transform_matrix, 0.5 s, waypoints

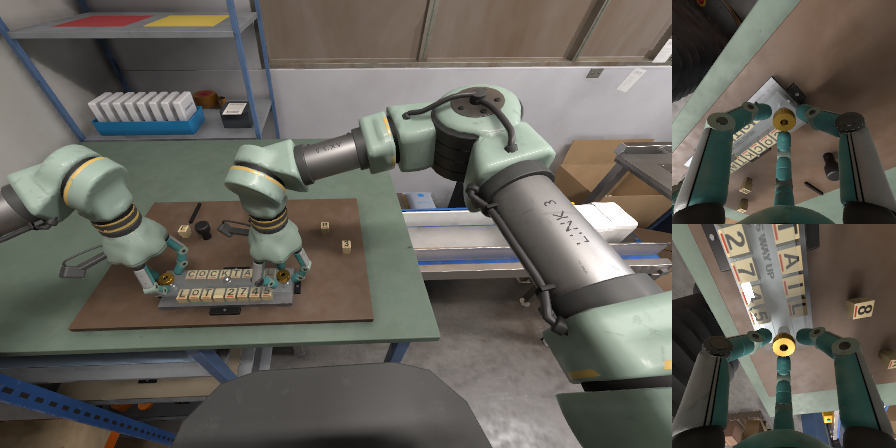R 424 86 970, 0 0 -100, 73 -68 0, 33, tips 0 -24 146, 21 13 147, -21 12 147. L 429 322 971, 0 0 -100, 25 97 0, 33, tips 0 24 146, 22 -12 147, -21 -12 147. Base. Head -3 45. Camera 108 -2 1426, 71 -4 -71, -6 -100 0
right matrix: 0.682 0.731 -0.003 0.424 0.731 -0.682 0.002 0.086 -0.001 -0.003 -1.000 0.970; gripper: 0.033; thumb: 0.000 -0.024 0.146; index: 0.021 0.013 0.147; middle: -0.021 0.012 0.147
left matrix: -0.969 0.245 0.001 0.429 0.245 0.969 -0.002 0.322 -0.001 -0.002 -1.000 0.971; gripper: 0.033; thumb: 0.000 0.024 0.146; index: 0.022 -0.012 0.147; middle: -0.021 -0.012 0.147
base: 0.000 0.000 0.000
head: -0.060 0.782

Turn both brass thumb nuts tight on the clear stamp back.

right matrix: -0.210 0.978 -0.004 0.423 0.978 0.210 0.004 0.087 0.005 -0.003 -1.000 0.969; gripper: 0.021; thumb: 0.000 -0.019 0.147; index: 0.016 0.009 0.146; middle: -0.015 0.009 0.146
left matrix: -0.736 -0.677 0.001 0.430 -0.677 0.736 -0.001 0.322 0.000 -0.002 -1.000 0.971; gripper: 0.022; thumb: 0.000 0.018 0.146; index: 0.016 -0.009 0.147; middle: -0.015 -0.009 0.147
